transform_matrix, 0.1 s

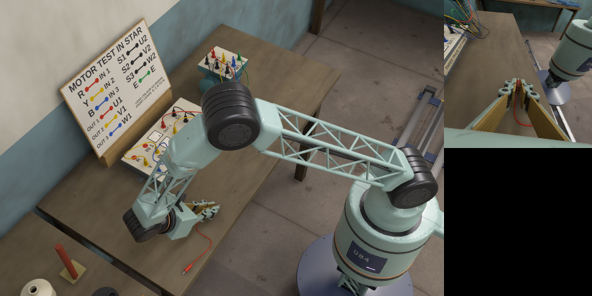R 315 -510 827, -75 17 -64, 23 97 0, 9. Base. Camera 1029 17 2281, -51 -35 -78, -55 83 -1
matrix: -0.626 0.229 -0.746 0.315 0.150 0.974 0.173 -0.510 0.766 -0.004 -0.643 0.827; gripper: 0.009
base: 0.000 0.000 0.000

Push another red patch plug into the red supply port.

matrix: -0.629 0.224 -0.744 0.316 0.145 0.975 0.171 -0.511 0.764 -0.001 -0.646 0.837; gripper: 0.000
